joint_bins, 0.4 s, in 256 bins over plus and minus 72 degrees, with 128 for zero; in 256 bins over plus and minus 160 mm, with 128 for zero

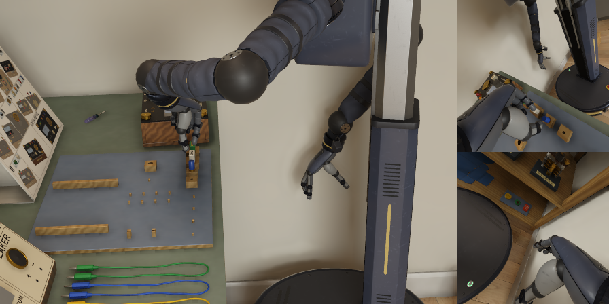R joints -44 21 -14 86 -4 -22 25, 70 -264 533, -33 -3 -94, 94 7 -33, 96, tips 15 -12 123, 21 106 124, 4 106 125, -13 107 122, -28 104 102. L joints 58 76 -79 119 110 -62 -75, 343 250 916, 0 0 -100, 27 96 0, 12, tips 15 -28 125, 15 -67 125, 6 -43 74, -10 -40 66, -21 -39 60. Torso joints 742. Base. Camera -103 1770 1658, 20 -88 -44, -98 -21 -4

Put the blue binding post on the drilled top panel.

128 128 128 128 128 128 128 255 128 128 128 128 128 128 128 128 128 128 128 128 128 128 128 122 125 125 124 124 133 124 33 128 128 128 128 128 128 128 128 128 128 128 128 128 128 128 128 128 128 128
